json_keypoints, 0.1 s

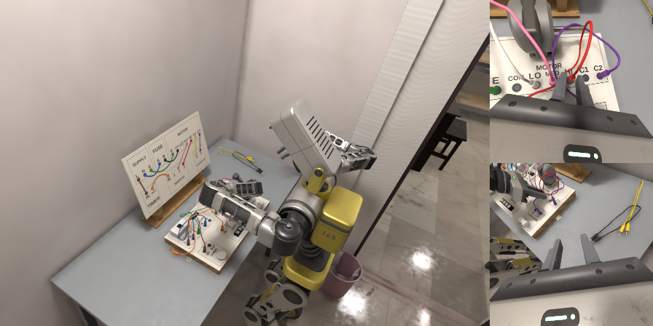R 306 -402 1018, 49 57 -66, 76 -65 0, 36. L 415 -107 896, 63 -22 -74, -34 -94 0, 18. Base. Camera -43 828 1960, 31 -71 -63, -86 -49 12
{"right": {"points": [247.9, -470.5, 1097.1, 285.3, -383.7, 1018.2, 327.7, -419.5, 1018.3]}, "left": {"points": [338.9, -79.8, 985.4, 408.3, -124.6, 896.3, 421.2, -88.5, 896.3]}, "base": [0.0, 0.0, 0.000]}

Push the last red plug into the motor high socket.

{"right": {"points": [247.9, -470.4, 1097.2, 285.3, -383.6, 1018.2, 327.7, -419.4, 1018.4]}, "left": {"points": [339.3, -79.0, 986.6, 407.3, -127.2, 897.3, 422.4, -84.4, 897.3]}}
